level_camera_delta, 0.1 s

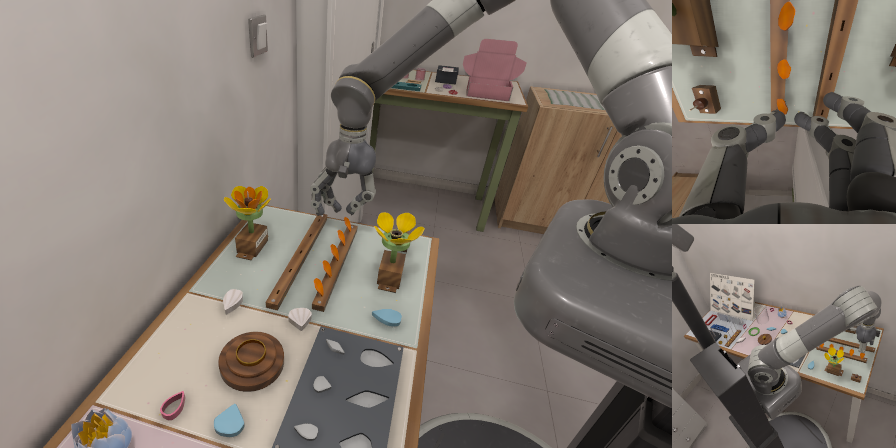R 52 511 824, 0 100 0, -96 0 27, 12, tips 0 -10 175, 30 60 178, 0 25 178, -30 60 178. Camera 602, 3 57 82, 100 -5 0

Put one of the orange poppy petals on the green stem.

R503517499500500500501t500500500i500500500m500500500r500500500
